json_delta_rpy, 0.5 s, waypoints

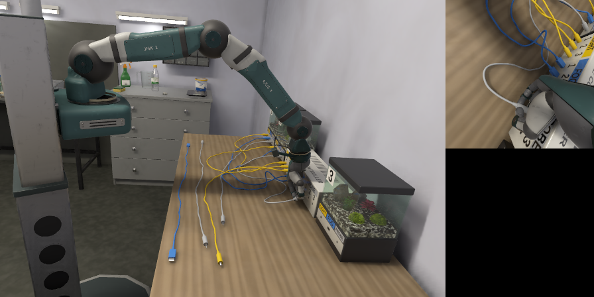R 578 -367 24, -18 -60 -78, 49 63 -60, 0, tips 15 37 105, 19 56 107, 6 45 62. Base. Camera -92 -897 491, 53 77 -35, 84 -54 8

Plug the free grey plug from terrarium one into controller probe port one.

{"arm": {"position": {"x": -2.0, "y": 0.7, "z": 0.8}, "rotation": {"roll": 0.3, "pitch": 0.3, "yaw": 0.0}, "thumb": {"thumb_x": 0.8, "thumb_y": 7.0, "thumb_z": -2.0}, "index": {"index_x": 2.7, "index_y": -12.0, "index_z": -7.9}, "middle": {"middle_x": 0.0, "middle_y": -0.7, "middle_z": -0.1}}, "base": {"forward": -0.2, "left": 0.0, "turn_left": 0.0}}
